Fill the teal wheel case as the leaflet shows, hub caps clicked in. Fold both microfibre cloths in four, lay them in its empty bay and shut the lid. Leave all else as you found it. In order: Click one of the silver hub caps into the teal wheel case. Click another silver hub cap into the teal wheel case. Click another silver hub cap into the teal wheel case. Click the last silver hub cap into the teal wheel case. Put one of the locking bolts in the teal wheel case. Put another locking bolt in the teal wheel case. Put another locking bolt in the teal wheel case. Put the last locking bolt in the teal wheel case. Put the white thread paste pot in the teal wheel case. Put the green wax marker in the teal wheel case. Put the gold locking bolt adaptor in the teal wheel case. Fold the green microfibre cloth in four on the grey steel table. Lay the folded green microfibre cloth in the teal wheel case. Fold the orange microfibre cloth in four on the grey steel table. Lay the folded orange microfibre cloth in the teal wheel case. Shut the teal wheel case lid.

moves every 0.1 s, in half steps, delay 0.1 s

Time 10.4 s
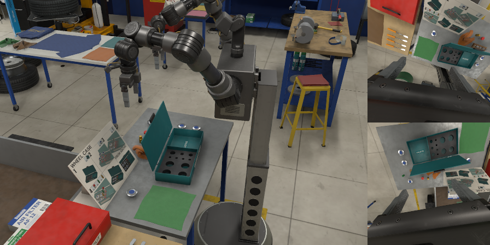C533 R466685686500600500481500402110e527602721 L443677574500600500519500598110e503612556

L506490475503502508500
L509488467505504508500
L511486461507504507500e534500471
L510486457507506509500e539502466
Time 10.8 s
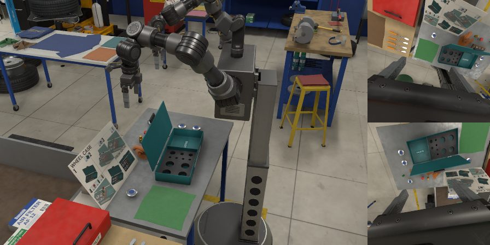C533 R466685686500600500481500402110e527602721 L444675569495600503521498598110e507613551

L512486455507506511500e545506462
L516488450507508513500e548512454
L517490446507510515500e552518449
L519494444509510515500e554524447
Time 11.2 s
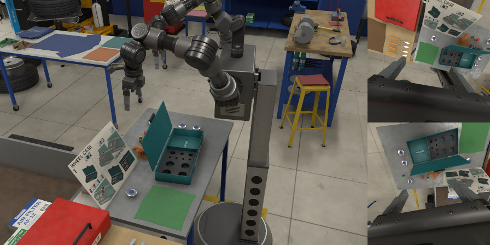C533 R466685687500600500481500402110e527602721 L446672560488599508526495596110e516614543

L521498444512512517500e555530445
L519504446512514517500e555536443
L518510448510516519500e555544441
L516516452510518521500e553552441
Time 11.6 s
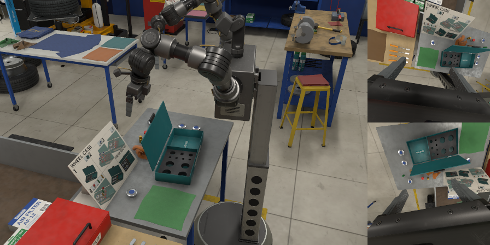C533 R466685686500600500481500402110e527602721 L450672548477596518535491593110e528620531

L514520459512520523500e551562441
L511524467512522525500e545570444
L506530475512526525500e537576446
L499534486512528527500e528582449
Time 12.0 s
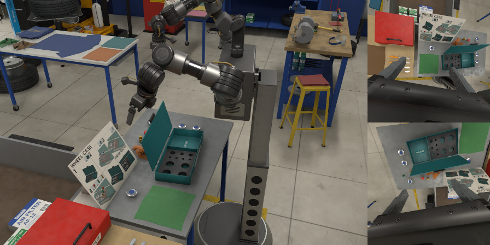C533 R466685686500600500481500402110e527602721 L453676540465589530550491586110e538633519

L490536499511530529500e518586454
L483534514509532531500
L474532526509536533500
L469528541507538536500
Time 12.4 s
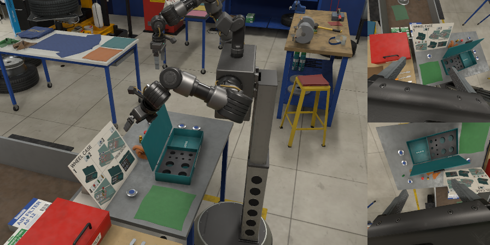C533 R466685686500600500481500402110e527602721 L452683539456577545569497573110e542651509

L463522554507538538500e470590479
L460516566507536536500e460588483
L458520570508528525500e447576493
L456532570513516509500e438568499
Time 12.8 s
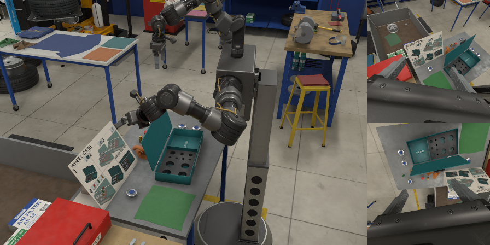C533 R466685686500600500481500402110e527602721 L445688547452564560583511554110e536669504

L456544572515504491500e428556508
L458550574514496477500e425548515
L459550578511494471500e421534519
Re498498500 L461544582507494471500e420518525
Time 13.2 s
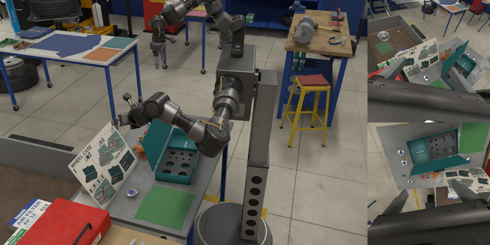C533 R466685686500600500481500402110e527601721 L435697564458557570588506548110e522682506

L465534583502494472500e420502529
L471528583496496474500e421492535
L475528581492494473500e423478537
L484536574489492471500e431470542
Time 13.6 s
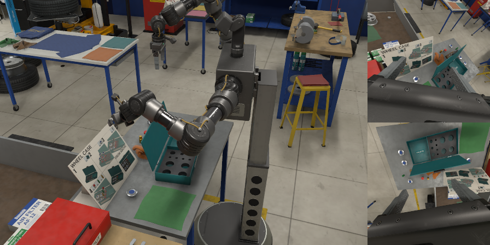C533 R466685686500600500481500402110e527601721 L428705581468563570585487551110e505683512

L496546565485490467500e437464542
L504556550483488463500e445464539
L511560535481486464500e453462538
L514556523479486468500e461462536
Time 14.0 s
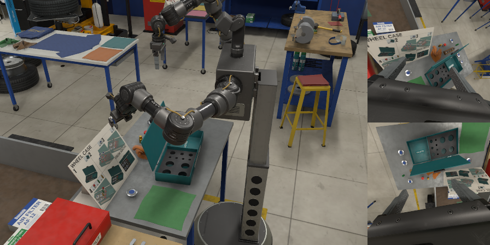C533 R466685686500600500481500402110e527601721 L426712593478575563578475557110e492676521

L515550511477484470500e465458537
L512544501476480474500e469456537
L511538493474480476500e475458532
L511532485474480480500e479454534
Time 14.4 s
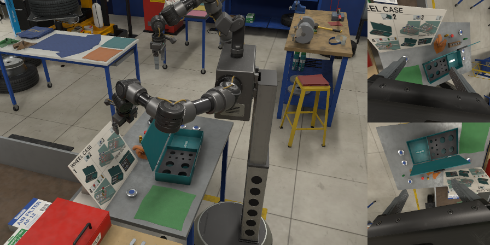C533 R466685686500600500481500402110e528602721 L429725597491588547562468572110e484668528

L510528477475478484500e485454531
L507522471475478486500e489456529
L507514467475478488500e489458529
L507510463475480492500e492462527
